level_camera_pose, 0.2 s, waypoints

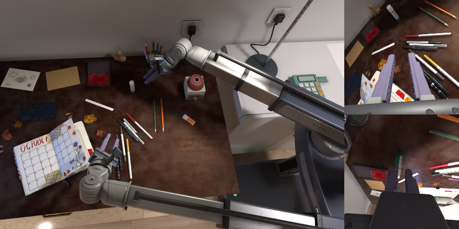R -45 879 549, -55 83 -6, 21 7 -98, 13. L -157 827 255, 5 62 79, 81 43 -39, 24. Camera 991, 7 91 40, 100 -7 0
R489720387445583494521507402013 L461707314505562579581543461024

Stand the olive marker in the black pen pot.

R484721376455586476547499412013 L461707314505562578581543461024
